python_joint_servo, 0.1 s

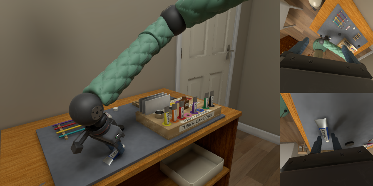R joints 73 27 -113 99 66 -93 -2, 646 -124 38, -6 -48 -87, 99 -11 0, 32. L joints 106 20 -90 82 -76 97 -116, 841 -36 624, 0 0 -100, 0 -100 0, 110. Torso joints 873. Camera 327 302 403, 44 -84 -31, -89 -45 -3
right.servo_j([1.267, 0.464, -1.964, 1.729, 1.149, -1.619, -0.035])
right.gripper.move(0.032)
left.servo_j([1.851, 0.347, -1.566, 1.439, -1.330, 1.700, -2.033])
left.gripper.move(0.110)
torso.move(0.873)

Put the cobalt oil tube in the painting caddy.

right.servo_j([1.256, 0.460, -1.966, 1.717, 1.138, -1.609, -0.037])
